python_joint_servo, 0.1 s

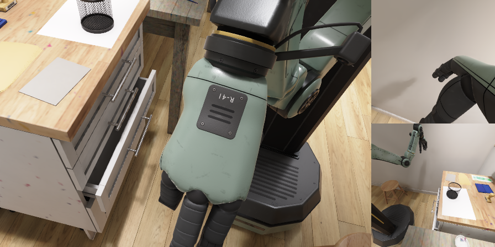R joints 29 49 101 18 -115 -16, 673 -240 1041, 0 0 -100, 100 0 0, 115, tips 19 -13 147, 30 124 149, 8 126 150, -13 48 80. Torso joints 521. Camera 818 -251 1354, -61 -13 -78, -33 94 10
arm.servo_j([0.503, 0.849, 1.764, 0.322, -2.005, -0.271])
arm.gripper.move(0.115)
arm.move_thumb(0.019, -0.013, 0.147)
arm.move_index(0.030, 0.124, 0.149)
arm.move_middle(0.008, 0.126, 0.150)
arm.move_ring(-0.013, 0.048, 0.080)
torso.move(0.521)

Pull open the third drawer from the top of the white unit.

arm.servo_j([0.509, 0.790, 1.831, 0.292, -1.963, -0.262])
arm.gripper.move(0.104)
arm.move_thumb(0.019, -0.004, 0.149)
arm.move_index(0.030, 0.114, 0.150)
arm.move_middle(0.008, 0.117, 0.150)
